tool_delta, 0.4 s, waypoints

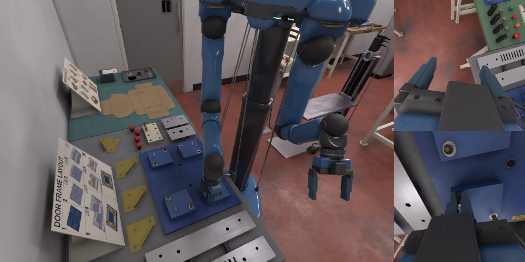R 80 806 514, 0 100 0, -41 0 91, 10. L 437 573 378, -1 81 -59, -100 0 1, 94. Base. Camera 861, 2 64 77, 100 -3 0

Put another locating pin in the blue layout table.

R500500505500500500490 L500500500 B500500500
